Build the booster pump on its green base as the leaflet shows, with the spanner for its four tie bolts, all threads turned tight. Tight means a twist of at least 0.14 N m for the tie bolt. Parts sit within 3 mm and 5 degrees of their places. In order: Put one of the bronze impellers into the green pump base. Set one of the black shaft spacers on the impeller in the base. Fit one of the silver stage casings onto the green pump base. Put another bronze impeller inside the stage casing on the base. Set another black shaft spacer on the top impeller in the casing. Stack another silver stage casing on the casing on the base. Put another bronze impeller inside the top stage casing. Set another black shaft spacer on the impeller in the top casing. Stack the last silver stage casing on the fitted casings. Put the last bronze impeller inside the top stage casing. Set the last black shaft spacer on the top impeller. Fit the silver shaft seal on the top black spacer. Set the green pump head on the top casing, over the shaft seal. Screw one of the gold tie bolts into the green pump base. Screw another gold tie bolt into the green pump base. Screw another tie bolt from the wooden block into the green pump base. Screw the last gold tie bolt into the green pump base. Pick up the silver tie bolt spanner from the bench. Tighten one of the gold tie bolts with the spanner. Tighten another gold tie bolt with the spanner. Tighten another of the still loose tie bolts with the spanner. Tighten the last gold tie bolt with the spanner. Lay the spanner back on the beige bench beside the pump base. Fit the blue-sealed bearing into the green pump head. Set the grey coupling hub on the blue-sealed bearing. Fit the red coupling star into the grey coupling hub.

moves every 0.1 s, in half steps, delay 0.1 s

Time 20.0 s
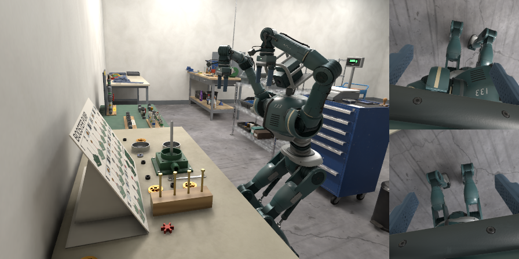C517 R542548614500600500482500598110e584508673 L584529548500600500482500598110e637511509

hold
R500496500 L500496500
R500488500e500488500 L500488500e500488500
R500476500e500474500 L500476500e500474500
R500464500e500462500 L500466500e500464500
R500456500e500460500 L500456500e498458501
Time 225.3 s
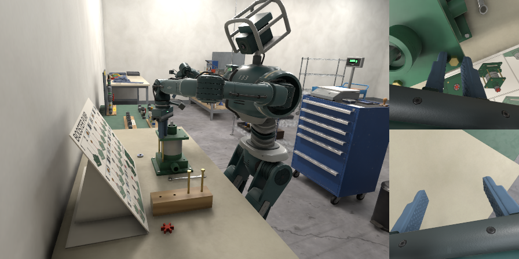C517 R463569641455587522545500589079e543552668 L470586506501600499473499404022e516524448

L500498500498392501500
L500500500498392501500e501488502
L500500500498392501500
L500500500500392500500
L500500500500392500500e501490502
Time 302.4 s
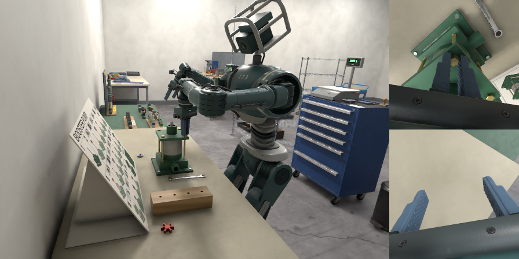C517 R463569641455587522546500589079e543551668 L494586514500600499435499424012e518534444

L499500498500546500500
hold
L499500498500502500500
hold
L499500498500500500510
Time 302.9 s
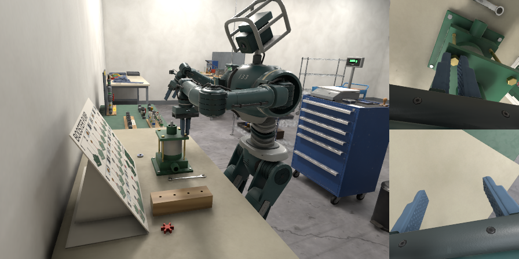C517 R463569641455587522546500589079e543551668 L494586514500600499412499453012e518534444

hold
L500500500
hold
L501500502500494500500
L500500500500470500500
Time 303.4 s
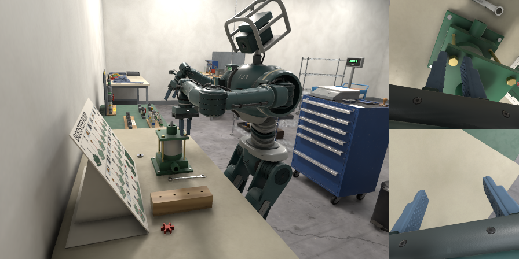C517 R463569641455587522545500589079e543551668 L494586514500600499412499453022e518534444

L500500500500440500500
L500500500500416500500e498494501
L500500500500402500500
L500500500500396500500
L500498500500394500500
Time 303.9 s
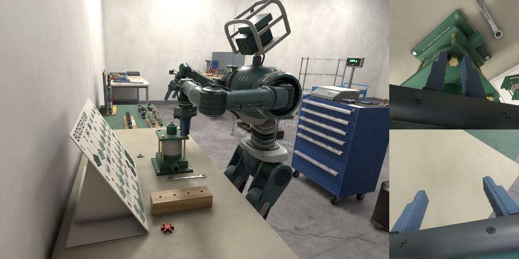C517 R463569641455587522545500589079e543553668 L494586514500600499452499412022e518534444

L500500500500394500500
L500500500500394500500
L500502500499396498500
L500500500499396498500e500498500
L500500500500394500500
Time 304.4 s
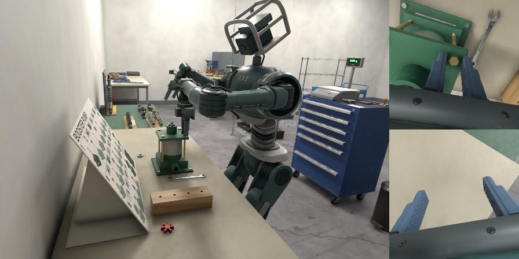C517 R463569641455587522545500589079e543553668 L494586514500600499546499411022e518534444

L500500500498394501500
L500502500500394500500e500498500
L498500501500396500500
L500500500500396500500
L500500500500396500500
